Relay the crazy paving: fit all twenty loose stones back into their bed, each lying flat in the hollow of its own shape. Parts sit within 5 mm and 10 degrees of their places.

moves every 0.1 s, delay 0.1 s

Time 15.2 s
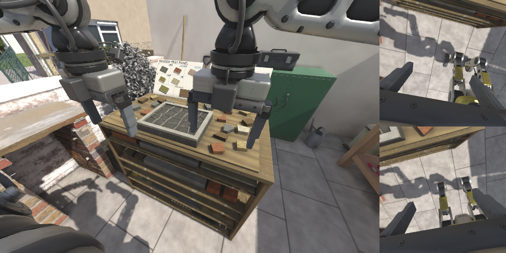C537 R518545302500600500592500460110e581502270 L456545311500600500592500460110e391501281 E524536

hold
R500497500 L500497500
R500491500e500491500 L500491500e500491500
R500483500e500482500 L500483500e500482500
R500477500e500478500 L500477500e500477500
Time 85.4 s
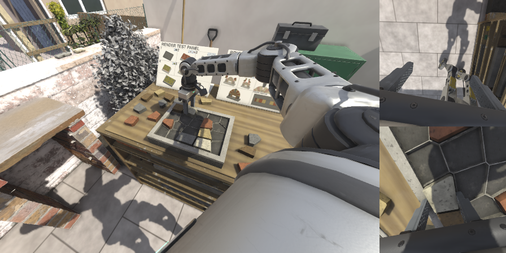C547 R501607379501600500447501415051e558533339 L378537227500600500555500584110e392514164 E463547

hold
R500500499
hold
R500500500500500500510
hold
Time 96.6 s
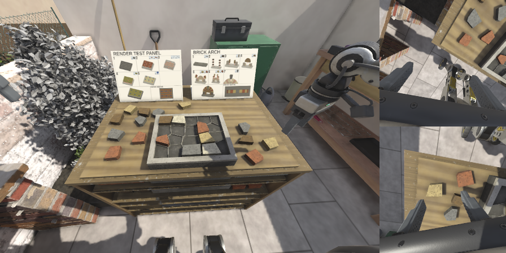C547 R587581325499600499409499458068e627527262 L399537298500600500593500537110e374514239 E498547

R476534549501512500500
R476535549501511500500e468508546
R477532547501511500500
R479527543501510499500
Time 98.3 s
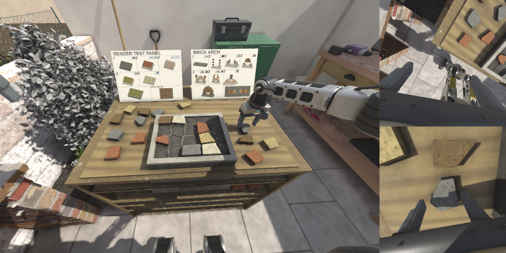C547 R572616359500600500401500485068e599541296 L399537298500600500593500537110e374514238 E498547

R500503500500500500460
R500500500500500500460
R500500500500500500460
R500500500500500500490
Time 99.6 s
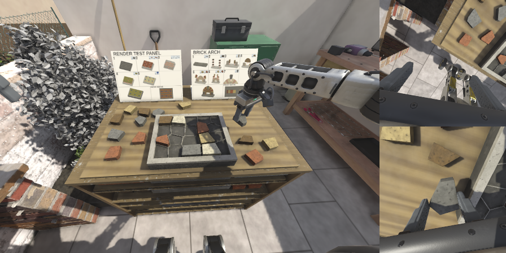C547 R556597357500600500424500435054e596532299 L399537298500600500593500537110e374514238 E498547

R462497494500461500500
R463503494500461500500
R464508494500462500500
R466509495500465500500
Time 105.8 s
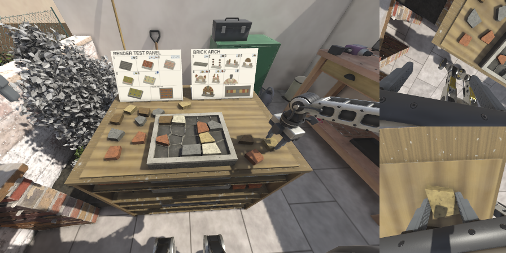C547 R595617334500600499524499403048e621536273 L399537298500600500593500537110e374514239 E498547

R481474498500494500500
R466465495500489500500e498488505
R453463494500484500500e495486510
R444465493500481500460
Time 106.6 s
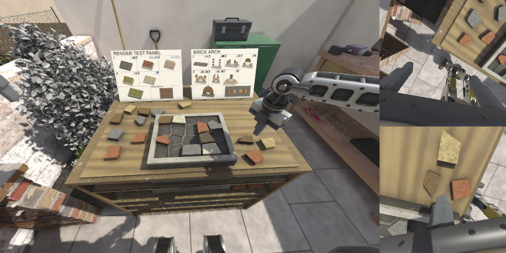C547 R567596331501600500553499415000e617530280 L399537298500600500593500537110e374514238 E498547

hold
R501500500500500500540
R507500501500503500540
R515501502500506500540
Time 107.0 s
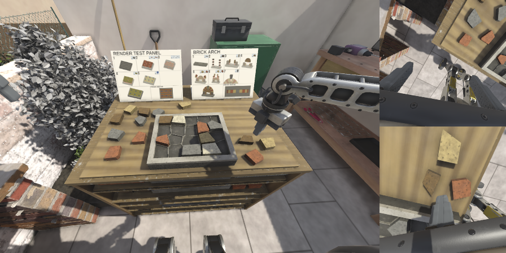C547 R568596331500600500552499415015e617530280 L399537298500600500593500537110e374514239 E498547

R526505504500511500532
R535509506500514500500
R539512506500516500500
R538514505501515500500
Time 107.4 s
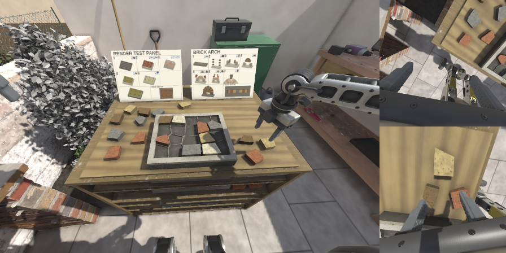C547 R578598333500600499539499408062e620531276 L399537298500600500593500537110e374514239 E498547

R529513504501512500500
R519509503500508500500
R509505502500504500500
hold
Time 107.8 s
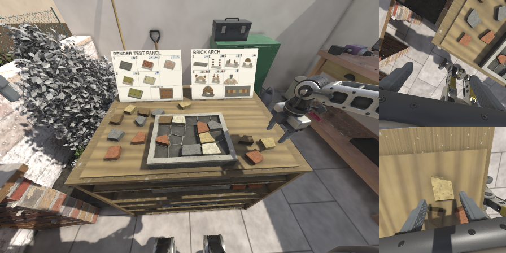C547 R592604335500600500521500402062e622533272 L399537298500600500593500537110e374514239 E498547

hold
hold
R500509500
R500518500
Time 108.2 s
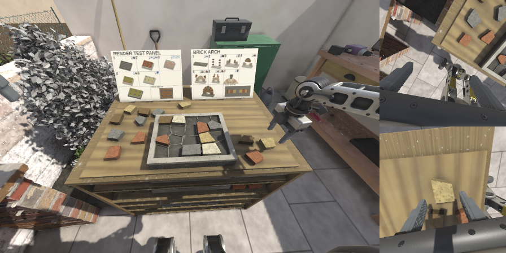C547 R592604335500600500520500402062e622533272 L399537298500600500593500537110e374514239 E498547

R500524500
R499525500
R499520500
R500513500
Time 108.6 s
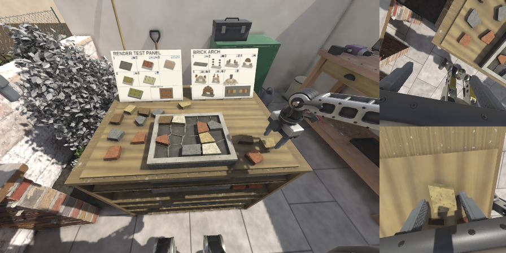C547 R592615335500600500521500402062e621536273 L399537298500600500593500537110e374514239 E498547

R500506500
R500502500500500500460
R500501500500500500460
R500500500500500500460
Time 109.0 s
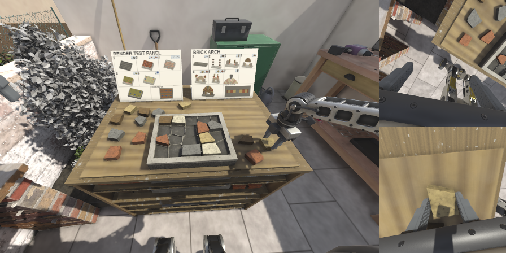C547 R592617335500600500521500402048e621537274 L399537298500600500593500537110e374514239 E498547

R500500500500500500490
R500499500500500500490
R498494500500499500490
R494486499500498500500
R482474498500494500500e500488502
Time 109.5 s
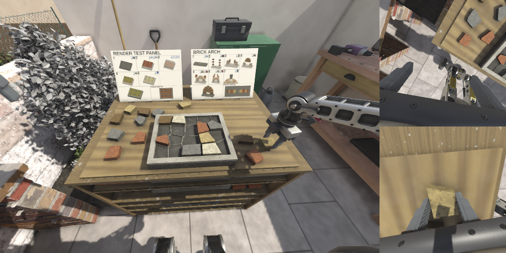C547 R591616335500600500522500402048e621537274 L399537298500600500593500537110e374514238 E498547

R468465496500488500500
R454462494500483499500
R445465493500480500500
R441473493499479500500
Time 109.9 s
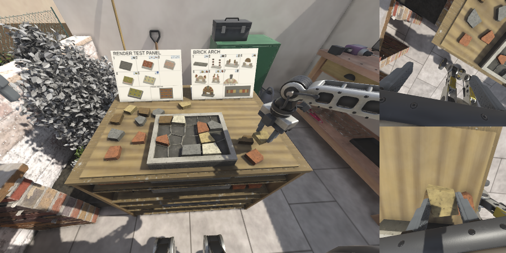C547 R575601333501600501541500409048e620532276 L399537298500600500593500537110e374514239 E498547

R440483492499479500500
R440492492500478500500
R440497492500478501500e469497531
R440500492500478501500
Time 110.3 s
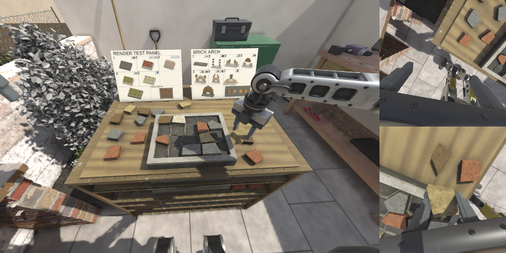C547 R545594328500600500572500430048e606529292 L399537298500600500593500537110e374514239 E498547

R440500493500479500500
R440501493500479500500
R441502492500478500500
R441503492500478501500
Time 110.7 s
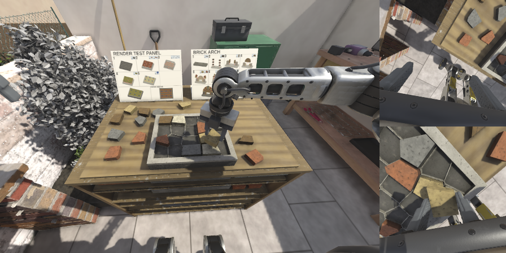C547 R518595325501600500591499458048e586531304 L399537298500600500593500537110e374514238 E498547

R440504493500479501500
R440505493500479500500
R441506492500478500500
R443505492500479501500
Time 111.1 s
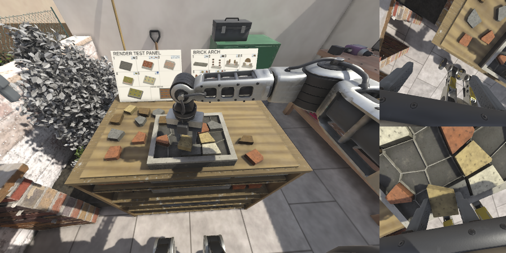C547 R492598321501600500600499490048e562533310 L399537298500600500593500537110e374514238 E498547

R448504494500481501500
R460503495501486501500
R474502497501491501500
R488501499500496500500
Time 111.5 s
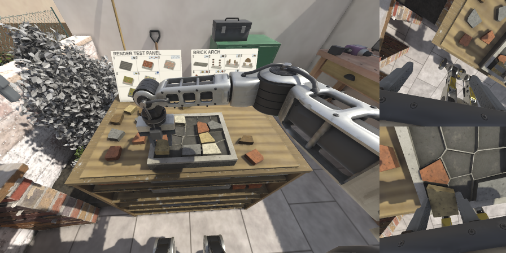C547 R474599319500600500599500513048e544535308 L399537298500600500593500537110e374514239 E498547

R497500500500499500500
hold
hold
hold
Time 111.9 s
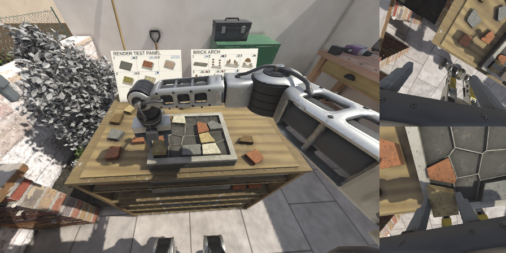C547 R473599319500600500599500514048e543535308 L399537298500600500593500537110e374514238 E498547

hold
R501499500
hold
R501500500
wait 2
R500504500
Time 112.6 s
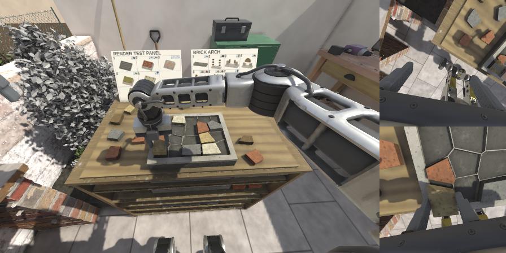C547 R473599319500600500599500514048e544535308 L399537298500600500593500537110e374514238 E498547

R499508501
R499511501
R500512500
R500511499
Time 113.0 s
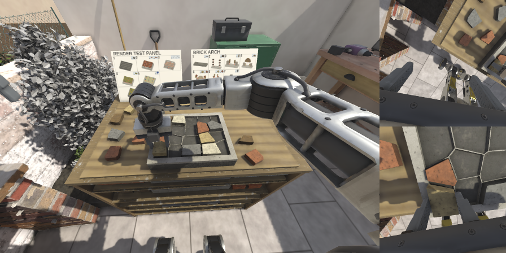C547 R473602319500600500599500514048e543537308 L399537298500600500593500537110e374514238 E498547

R500508500
R500505500
R500503500
R500502500
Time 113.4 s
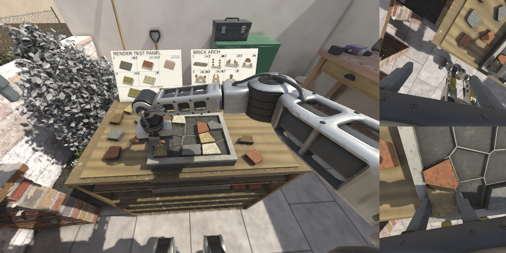C547 R473606319500600500599500514048e543539308 L399537298500600500593500537110e374514238 E498547

hold
hold
R500501500500500500510 L503505510500494500460
R501499500 L507512522500486500460
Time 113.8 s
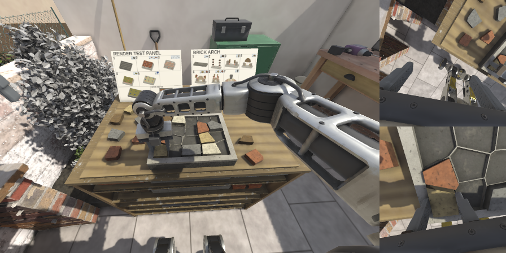C547 R473607319500600500599500514056e543539308 L399538300500600500591500541098e374513240 E498547

R502494500 L512521537500477500470
R506485500500501500500 L516529549500470500500
R519473499500504500500 L519539556500465500500
R534463498500508500500 L520547559501463500500e523486547
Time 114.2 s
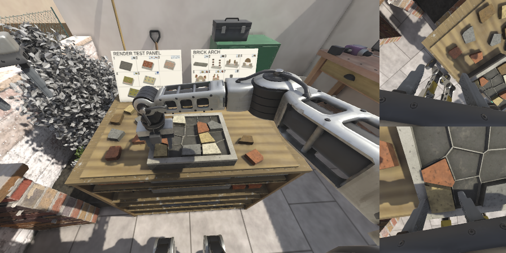C547 R475602319500600500599500512058e544537308 L404548316500600499571501570068e377508249 E498547

R548457496500510500500e549472503 L519552558501463500500e526495549
R556454496500512500500 L518556554501466500500e525512549
R560458495499513499500 L514558541501474500500
R562466495499513499500 L509558527501482500500
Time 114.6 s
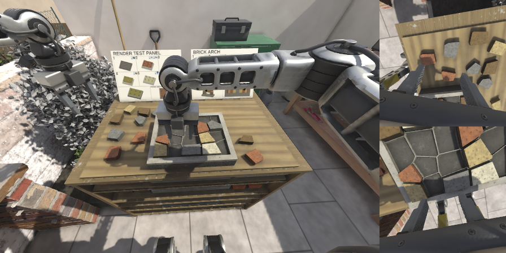C547 R500581317500600501600500493058e572524308 L413575342500600498523502597068e390509275 E498547

R562478495499513500500 L505554514502491500500
R562490495499513500500 L502549505
R562496495499513499500 L500542501
R562499495500513499500 L499534500
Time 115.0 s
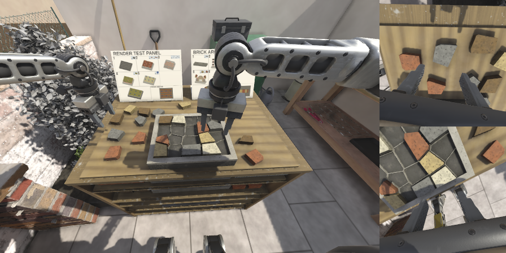C547 R527575315500600500597500474058e597522298 L414597346500600500515500599068e393518281 E498547

R562500495500513499500 L500523499
R562501495499513500500e544502456 L500514499
R561501496499513500500 L500506500
R561500496500513499500
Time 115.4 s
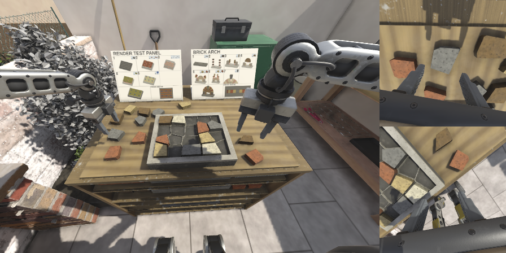C547 R555575313499600500589500455058e618523278 L414604346500600500515500599068e393522282 E498547

R561500495500513499500
R561500495500513500500
R558500496500512500500 L500500500
R553500496500511499500
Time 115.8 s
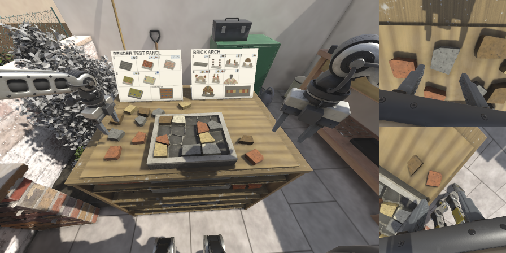C547 R582575311499600500579501439058e629527257 L414604346500600500515500599068e393522282 E498547

R541500497499508499500
R527500498499506499500
R513500500
hold
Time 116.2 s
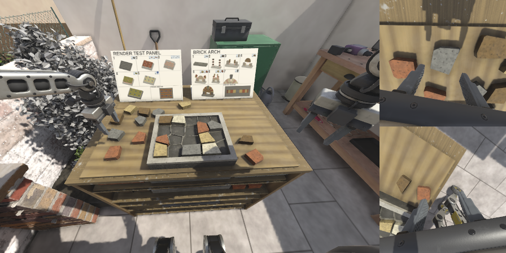C547 R594575310500600499573500431058e631528249 L414604346500600500515500599068e393522282 E498547

hold
hold
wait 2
R499500500
hold
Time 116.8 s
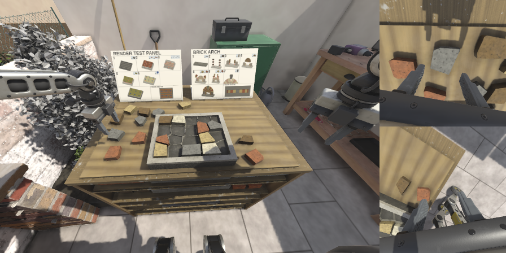C547 R595575311500600499573499431058e631528249 L414604346500600500515500599068e393522282 E498547

hold
hold
L499509500
L499518500
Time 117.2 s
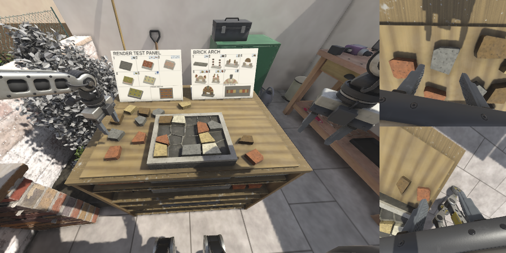C547 R594575311500600499573499431058e631528249 L414604346500600500515500599068e393522282 E498547

L499524500
L500524500
L500520500
L499513501
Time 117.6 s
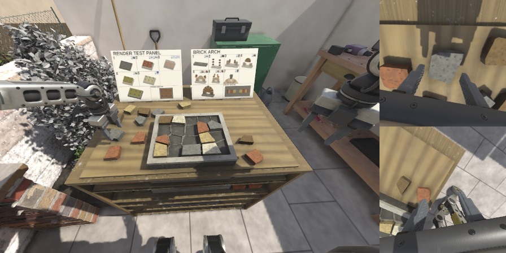C547 R594575311500600499573499431058e631528249 L414615346500600500515500599068e395528284 E498547

L500506500
L500502500500499499460
L500501500500499499460
L500500500500500500460
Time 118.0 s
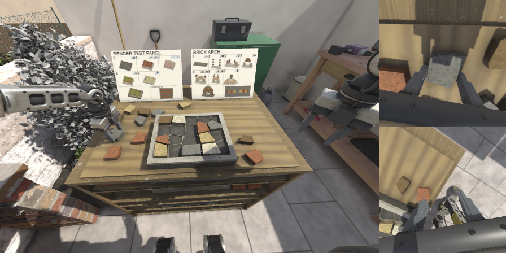C547 R594575311500600499573499431058e631528249 L413617346501600500514500599054e395529285 E498547

L500500500500500500490
L500499500500500500490
L501494500500499500490
L503486500500497500500
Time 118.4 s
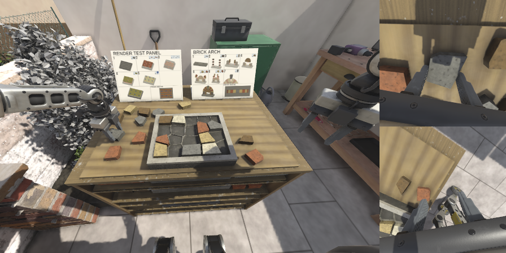C547 R594575311500600499573499431058e631528249 L414617346500600500514500599054e395529284 E498547

L511475500500490500500
L520467500500482500500
L528463501500473500500
L534464501500467500500e510478506
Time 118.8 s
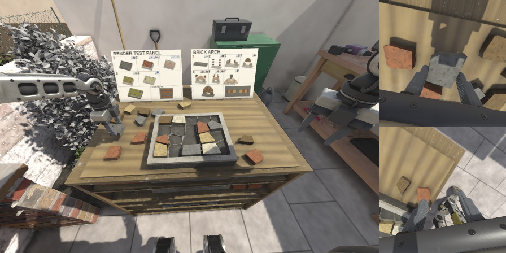C547 R595575311500600499573499431058e631528249 L422603346501600500487500599054e396521284 E498547

L537471500500465500500e514480509
L538480500500464500500e517484511
L538490500499463500500e520489513
L538497500499464500500e522492514
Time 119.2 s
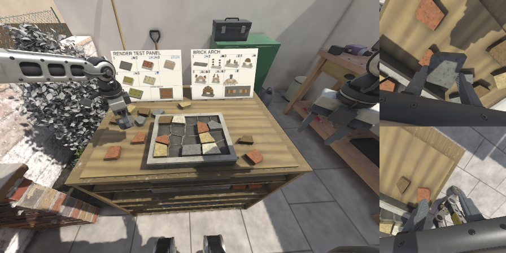C547 R594575311500600499573499431058e631528249 L439594346500600500437500578054e403514289 E498547

L538501500500464500500
L538502501501463500500
L538504500500463500500
L537506500500464500500
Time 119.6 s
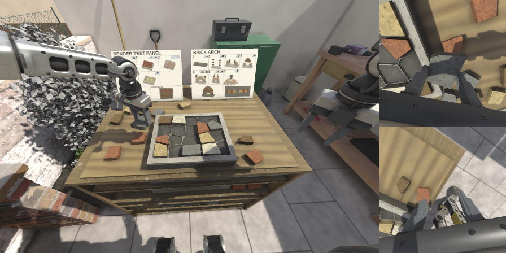C547 R594575311501600499573499431058e631528249 L453595346500600500408500539054e411512293 E498547

L535507500500465500500
L532507500500468500500
L525505500500476500500e516507507
L516502500500485500500
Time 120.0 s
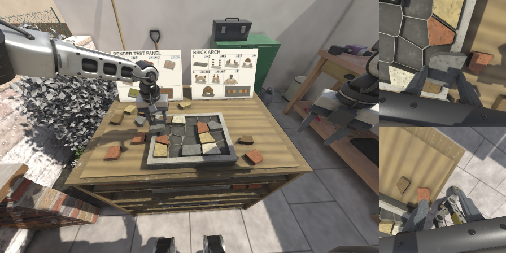C547 R594575311500600499573499431058e631528249 L468598347500600500400500491054e422513299 E498547

L507501500500492500500
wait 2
L500499500
L500500500
L500503500500501500500
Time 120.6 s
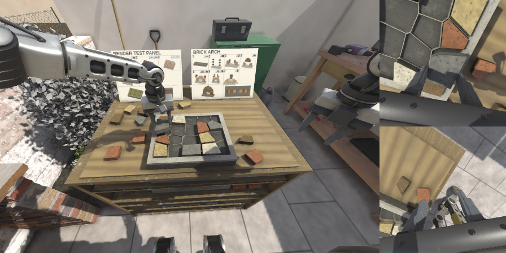C547 R594575311500600499573499431058e631528249 L471598347500600500402500480054e425514300 E498547

L500508500
L500511501500501500500
L500512501
L500511500
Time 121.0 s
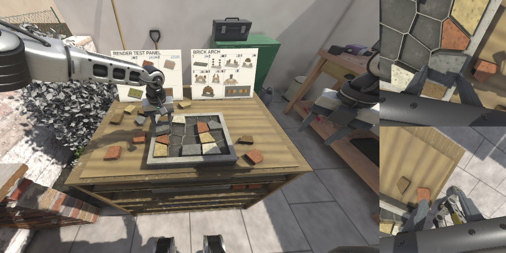C547 R594575311500600499573499431058e631528249 L471602347500600500402500481054e425516300 E498547

L500509500
L500506500
L500504500
hold
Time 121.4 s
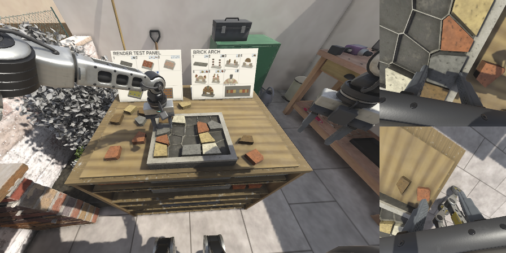C547 R594575311500600499573499431058e631528249 L471606347500600500402500482054e426518301 E498547

hold
hold
L500500500500500500510
hold
hold
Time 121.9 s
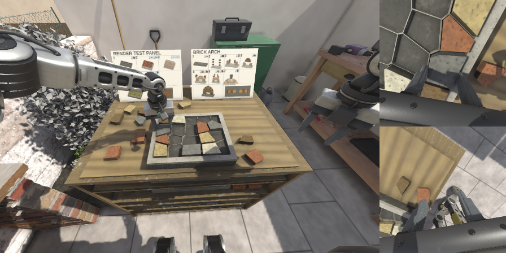C547 R594575311500600499573499431058e631528249 L471606347500600500402500482064e426519301 E498547

hold
L500497499
L499490499500499500500
L491483496500493500500
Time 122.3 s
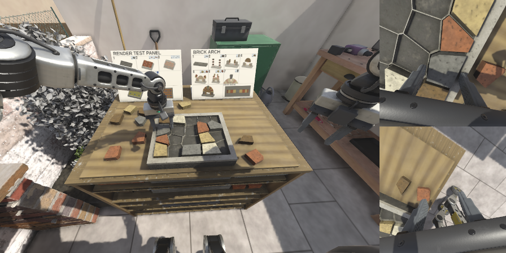C547 R594575311500600499573499431058e631528249 L471605347500600500402500482064e426518301 E498547

L480479490500483500500
L469481485500474500509e467485484
L460489481500467500500e459494480
L456496478499464500500e455502476
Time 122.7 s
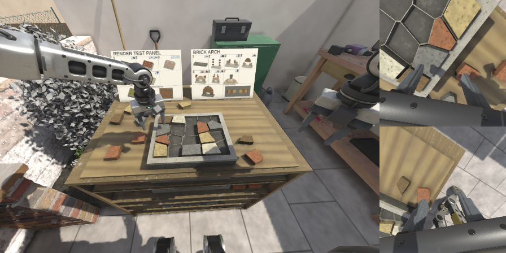C547 R594575311500600499573499431058e631528249 L458597341500600501415500447073e412512294 E498547

L455499477499462500500e456506473
L454502478500461500500e458509470
L454506478500461500500e461512468
L455510478499462500500e466514468
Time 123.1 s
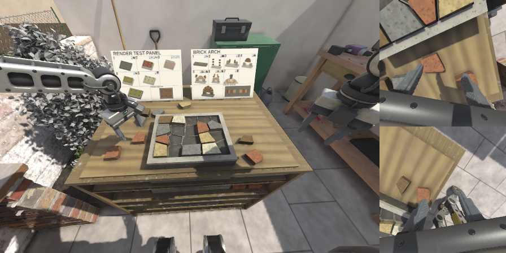C547 R594575311500600499573499431058e631528249 L441597332501600501453501412073e397514284 E498547

L457513479499464500500e472512469
L465513483500470501500e477515472
L475510488500478501500e484514479
R500500500 L485506493499487500500
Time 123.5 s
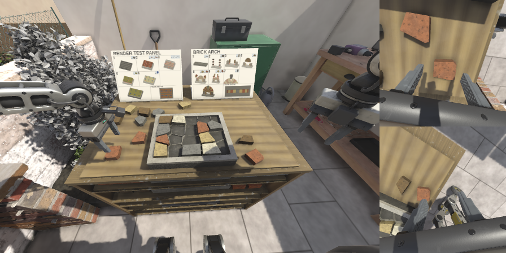C547 R595575311500600499573499431058e631528249 L423603323500600501504501400073e383522268 E498547

L494503497499495500500
hold
hold
hold
L500508500
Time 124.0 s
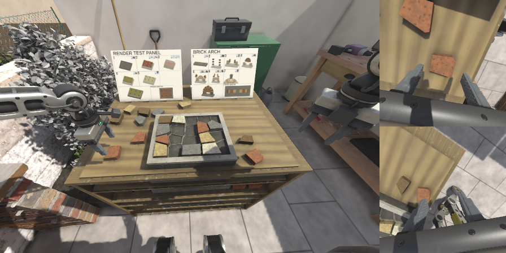C547 R594575311500600499573499431058e631528249 L421604322500600500509500400073e382522267 E498547

L499518499
L499524499
L500524500
L500520500
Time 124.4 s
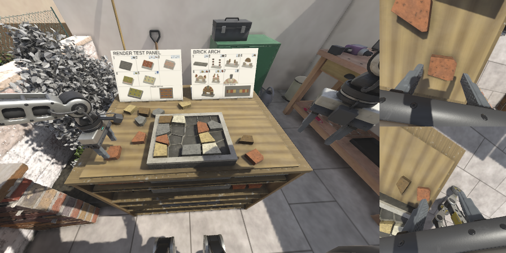C547 R594575310500600499573499431058e631528249 L421612321500600500509500400073e383526269 E498547

L500513500
L500507500
L500502500501500500460
L500500500500500500460
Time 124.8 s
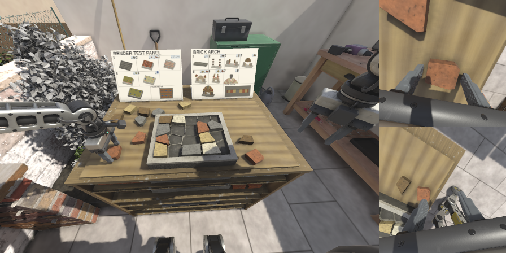C547 R594575310500600499573499431058e631528249 L421617322500600500509500400073e384527270 E498547

L500500500500500500460
L500500500500500500490
L500499500500500500490
L501493500500501501490
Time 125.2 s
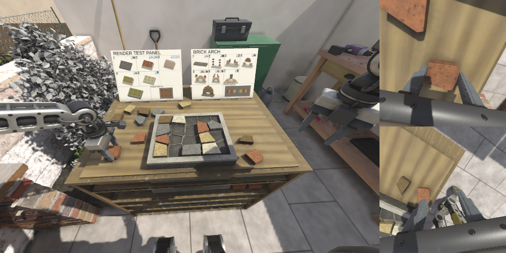C547 R594575310500600499573499431058e631528249 L421617321500600500509500400058e383527270 E498547

L502485500500503500500
L508474500500511500500
L515466499500520500500e502485501
L521462499500529500500
